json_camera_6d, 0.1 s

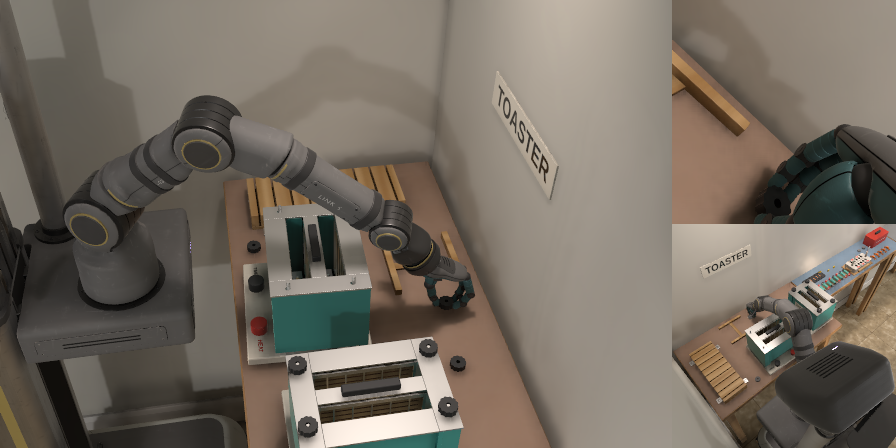R 189 131 1354, -1 76 66, 100 -4 6, 19, tips 12 24 104, 18 56 105, 3 56 105. Base. Camera 1009, 0 -76 -65
{"arm": {"position": [0.189, 0.131, 1.354], "rotation": [-0.073, -0.654, 0.753, 0.997, -0.044, 0.059], "gripper": 0.019, "thumb": [0.012, 0.024, 0.104], "index": [0.018, 0.056, 0.105], "middle": [0.003, 0.056, 0.105]}, "base": [0.000, 0.000, 0.000]}

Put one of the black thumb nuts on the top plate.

{"arm": {"position": [0.188, 0.090, 1.318], "rotation": [-0.078, -0.653, 0.753, 0.997, -0.047, 0.063], "gripper": 0.004, "thumb": [0.013, 0.034, 0.102], "index": [0.018, 0.049, 0.103], "middle": [0.004, 0.052, 0.104]}, "base": [0.000, 0.000, 0.000]}
